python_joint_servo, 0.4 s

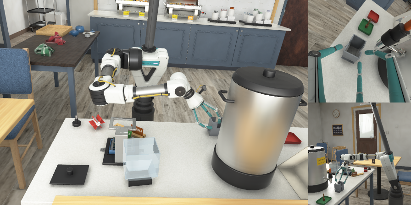R joints 99 14 -77 96 -95 57 -93, 543 284 79, 9 70 -71, 99 -13 0, 68, tips 0 -69 199, 23 13 200, -23 13 200. Torso joints 141. Base. Camera 1544 -216 700, -88 17 -45, 15 99 8
arm.servo_j([1.736, 0.247, -1.349, 1.676, -1.658, 0.994, -1.620])
arm.gripper.move(0.068)
arm.move_thumb(0.000, -0.069, 0.199)
arm.move_index(0.023, 0.013, 0.200)
arm.move_middle(-0.023, 0.013, 0.200)
torso.move(0.141)
base.move(0.000, 0.000, 0.000)

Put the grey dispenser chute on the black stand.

arm.servo_j([1.722, 0.242, -1.359, 1.673, -1.674, 0.982, -1.620])
arm.move_thumb(0.000, -0.069, 0.200)
arm.move_middle(-0.022, 0.013, 0.200)
